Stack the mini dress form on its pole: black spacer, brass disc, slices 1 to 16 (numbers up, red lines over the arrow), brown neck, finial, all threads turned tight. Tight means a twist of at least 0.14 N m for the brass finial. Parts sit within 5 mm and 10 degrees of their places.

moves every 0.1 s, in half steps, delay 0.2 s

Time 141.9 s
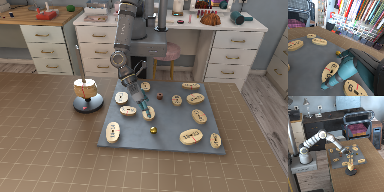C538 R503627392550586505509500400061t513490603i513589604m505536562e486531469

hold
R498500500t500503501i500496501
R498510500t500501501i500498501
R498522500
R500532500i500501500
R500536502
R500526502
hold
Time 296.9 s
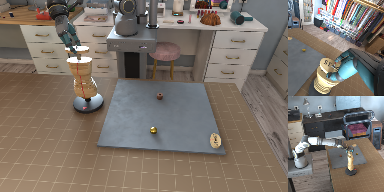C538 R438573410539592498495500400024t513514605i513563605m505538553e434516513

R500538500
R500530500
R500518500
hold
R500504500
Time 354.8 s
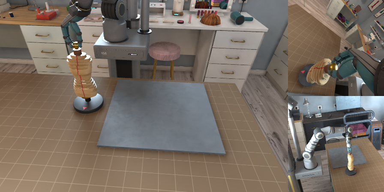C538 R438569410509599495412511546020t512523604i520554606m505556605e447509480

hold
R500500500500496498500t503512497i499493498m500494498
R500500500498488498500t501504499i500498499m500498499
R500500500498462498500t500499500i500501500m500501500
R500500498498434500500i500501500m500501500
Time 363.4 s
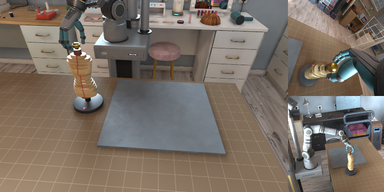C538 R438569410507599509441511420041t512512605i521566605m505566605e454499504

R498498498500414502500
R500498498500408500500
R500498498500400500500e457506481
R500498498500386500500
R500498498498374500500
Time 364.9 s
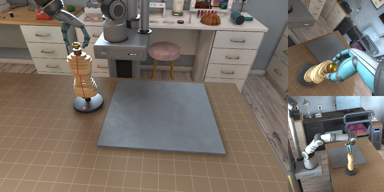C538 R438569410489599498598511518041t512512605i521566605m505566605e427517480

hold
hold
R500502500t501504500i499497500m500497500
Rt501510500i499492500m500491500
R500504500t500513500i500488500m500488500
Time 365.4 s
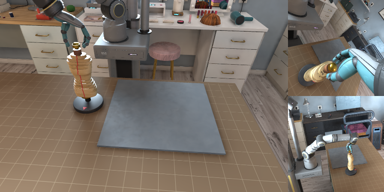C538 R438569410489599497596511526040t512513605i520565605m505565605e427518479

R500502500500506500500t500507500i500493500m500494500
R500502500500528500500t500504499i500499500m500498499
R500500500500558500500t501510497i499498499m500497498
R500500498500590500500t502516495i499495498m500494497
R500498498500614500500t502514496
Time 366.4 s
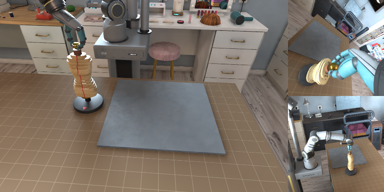C538 R438569410491599507580511441020t512523604i520555605m505555605e436505495

R496498499498630500500
R496498499498620500500
R498498500498608500500
R498498500500598500500
R498498500500590500500
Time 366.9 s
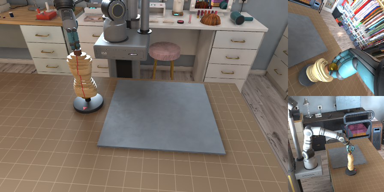C538 R438569410499599511511511401020t512523604i520555605m505556605e451499504

R498498500500584502500
R498498500500582502500
R498498500500584502500
R498498500500586500500
R498500500498594500500
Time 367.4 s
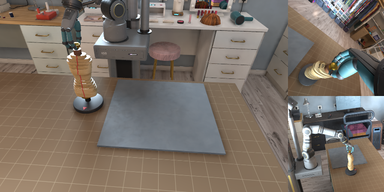C538 R438569410505599510457512411020t512524604i520556605m505556605e455499505

R498500500498602502500
R498498500500614502500
R498498500500622502500e462522429
R498498500500630502500
R498498502500636502500
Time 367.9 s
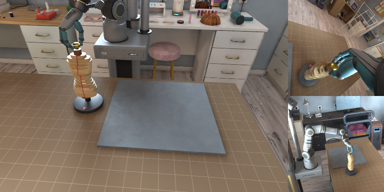C538 R438569410510599506415512449020t512524604i520556605m505556605e452500501

R498500502500638502500
R498500502500632500500
R498500502502598500500
R498500502502558500500
hold
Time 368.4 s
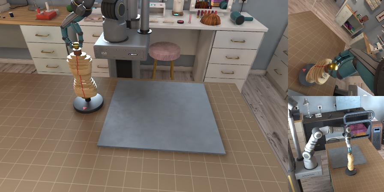C538 R438569410510599495408511538020t512523604i520556605m505556605e446508482

hold
hold
hold
R498498502500496500500t503511497i499495499m500495498
R498498502500488500500t501504499i500498499m500498499
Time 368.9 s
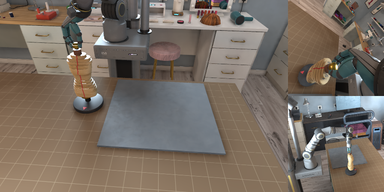C538 R438569410509599495413510548020t512523604i520556605m505556605e446510479

R498498500500462500500t500499500i500501500m500501500
R498498500500434498500m500502500
R498498498500400498500t500499500i500502500m500502500
R500498498500374498500t499498500i500503500m500503500
R500498500500360500500t499494500i500506500m500506500
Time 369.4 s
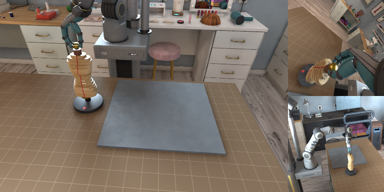C538 R438569410511599498403511523024t512521604i520557605m505557605e447506484

R500498500500358500500t500492500i500508501m500507501
R500498500498366502500m501506500
R500498498498376502500i500503500
R498498498498388502500
R498498498498398500500
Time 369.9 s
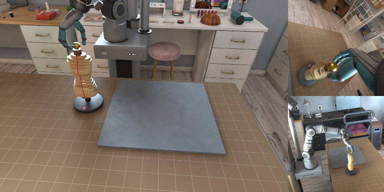C538 R438569410509599507421512440040t512513604i520565606m505565605e452500501

R498498498498408500500i500501500
R498498498498412500500
R498498498498414500500
R498498498500412500500
R498498498500408500500
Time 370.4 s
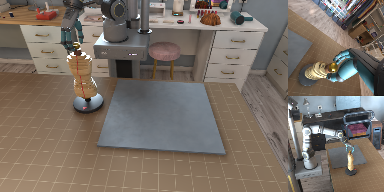C538 R438569410504599510466511407041t512512604i520566605m506566605e455499505

R500500498500400500500e457508481
R500500498498388500500
R500498498498374500500
R500496500498360500500
R500498500498352500500
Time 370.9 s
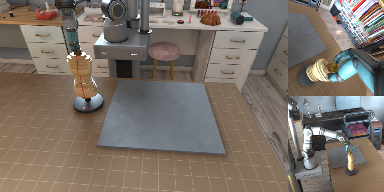C538 R438569410496599511536512407041t512512604i520566605m506566605e447500502

R500498502498348498500
R500500502500346498500
R498500502500346498500
R498502502500354500500
R498502502500392500500
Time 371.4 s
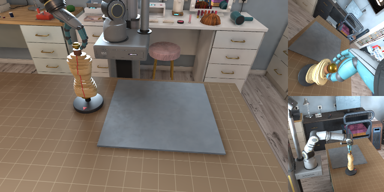C538 R438568410489599502597511478041t512512604i520566605m506566605e430510489

R498502500502436500500
R500500500502472500500
hold
hold
hold
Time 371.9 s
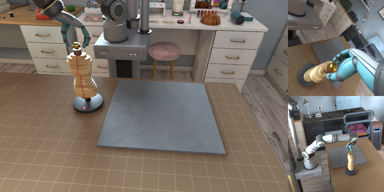C538 R438569410490599497596511525041t512512604i520566605m506566605e426518480

R500502500t501503500i500497500m500498500
Rt501509500i500492500m500492500
R498504500t500512500i500488500m500488500
R498502500500504500500t500511500i500489500m500488500e493500505
R498502500500528500500t500503500i500499500m500499500e493488521
R500500500500558500500t501506498i499499499m500500499
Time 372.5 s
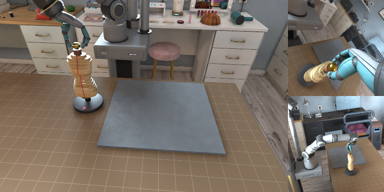C538 R438569410490599498596511525027t513519605i520559605m506559605e427518479

R500500498500590500500t501513496i499496498m499497497
R500498498500614500500t501514495i499494498m499494497
R500498498500628500500t502515496i499492499m500492498
R500498498498634500500
R498498498498636500500i499493498
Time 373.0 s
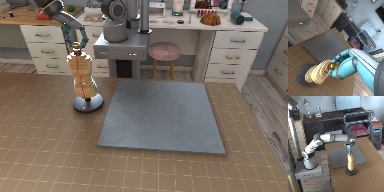C538 R438569410489599502599511489020t512523604i520556605m505556604e427513486

R498500498498636500500
R496500499500634500500t503516495
R496498499500630500500
R496498499500618500500
R498498500498608502500
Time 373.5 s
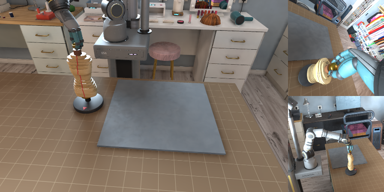C538 R438570410494599510555511417020t512523604i520554605m506555605e442502499

R498498500498596502500
R498498500498588502500
R498498500500584500500
R498498500500582500500
R498498500500584500500t503513497m499494498
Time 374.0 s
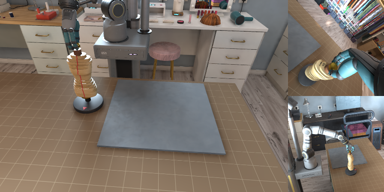C538 R438570410502599511482511402020t512523604i520555605m506556605e454499505

R498498500500588500500t503514496
R498500500500594500500t502512497i499494499m500495498
R498500500500602500500t502513496i499493498m500494498
R498500500500614502500t502514496
R498500500500624502500i498492498e464524429
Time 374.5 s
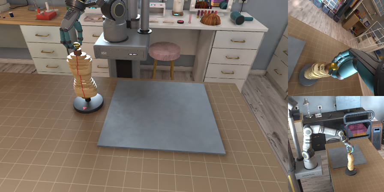C538 R438570410508599508433512427020t513523604i520556605m505556605e453499502

R498498502500630502500
R498498502500634502500
R498500502500636500500
R500500502502632500500
R500500502502598500500
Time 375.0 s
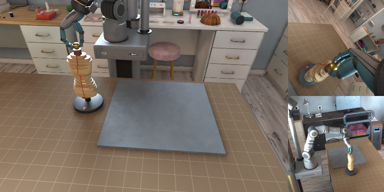C538 R438569410511599501401511489020t513523604i520555605m505556605e448503492

R500500502502560500500
hold
hold
hold
R498498500500500500500
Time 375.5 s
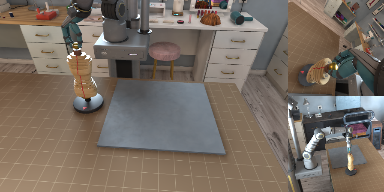C538 R438570410509599495413511547020t513523604i520555605m505555605e446509479

Rt501511497i499494498m500495498
R498498500500496500500t500504499i500498499m500498499
R498500500500488500500t500499500i500501500m500501500
R498498500500462500500t500499500i500501500
R498498500500432500500t500499500i500502500m500502500e499474545
R498498498500398500500t500498500i500503500m500503500
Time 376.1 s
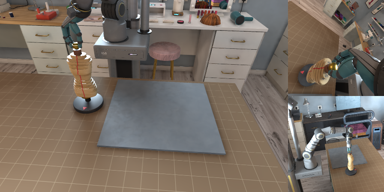C538 R438569410509599495412511545023t512521604i520556605m505556605e446509480

R500498498500374500500t500495500i500506500m500506500
R500498498500362500500t500491499i500508500m500508500
R502498500500358500500t500493500
R500498500500366500500t500496500
R500498500500376500500m501501500
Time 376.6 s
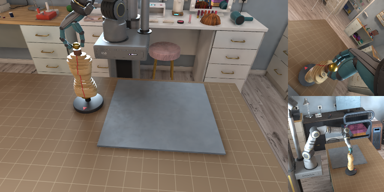C538 R438569410511599502403511478037t513514604i520564605m505564605e449502495

R498498498498388502500
R498498498498398502500
R498498498498408502500
R498498498498412500500
R498498498498414500500
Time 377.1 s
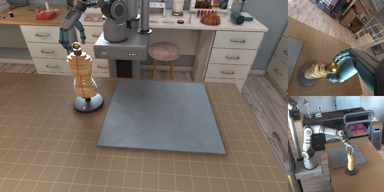C538 R438569410507599509441512420041t512512604i520566605m506566605e454499504

R498498498498414500500
R498498498498408500500
R498498498500402500500
R500500498500386500500e436514472
R500500498500372500500
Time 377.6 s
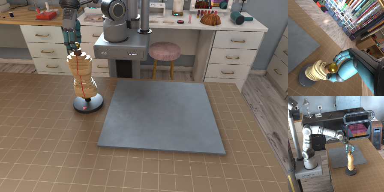C538 R438569410500599511499511401041t512512604i520566605m506566605e452499504

R500498500498360498500
R500496500498352498500
R500498502498348498500
R500500502498346500500
R498500502500346500500
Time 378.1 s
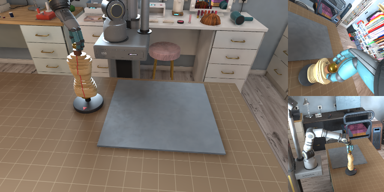C538 R438569410492599508574511434041t512512604i520566605m506566605e435505495

R498500502500354500500
R498502502502392500500
R498502500502436500500
hold
hold
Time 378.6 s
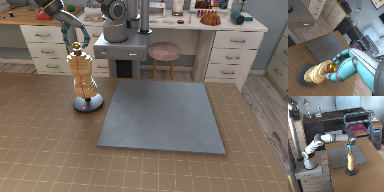C538 R438569410489599498598511518041t512512604i520566605m506566605e426518480

R500500500500498500500
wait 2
R500500500t500503500i500497500m500498500
R500502500t500509500i500492500m500492500
Rt500512500i500488500m500489500
R500502500500504500500t500511500i500489500m500489500
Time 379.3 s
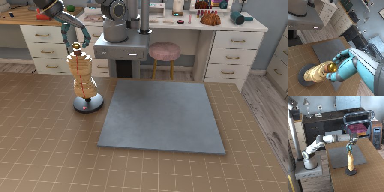C538 R438569410489599497596511525038t513513604i520564605m506564605e426518480

R500500500500528500500t500502500i500499500m500499500
R500500498500556500500t501505498i499500499m499500499
R498500498500590500500t501511497i499498499m499497498
R500500498500614500500t501512497i499496499m500495498
R500500498500628500500t502512497i499493498m500494498
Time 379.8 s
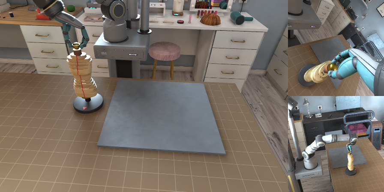C538 R438569410489599499599511510022t512522604i520556605m505557605e426515483

R500500498500634500500t502512497
R498500498500636500500m500495499
R498498498498636500500
R498500500498634500500t503513497i499495499
R496500499498630500500
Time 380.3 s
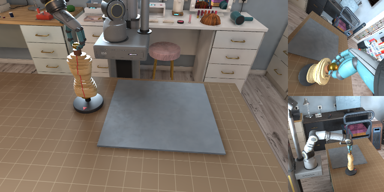C538 R438570410491599508575512434020t511522604i520555605m505555604e438503497

R498498500498620500500
R498498500498608500500
R498498500498598500500
R498500500500590500500
R498500500500584502500
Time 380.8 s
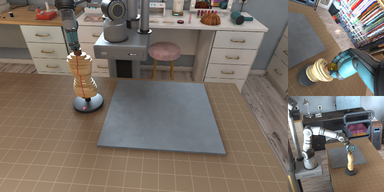C538 R438570410500599511504511401020t512523604i520556605m505555605e452499505

R500500500500582502500
R500500500500582502500
R498500500500586500500
R498500500500594500500
R498500500500602500500
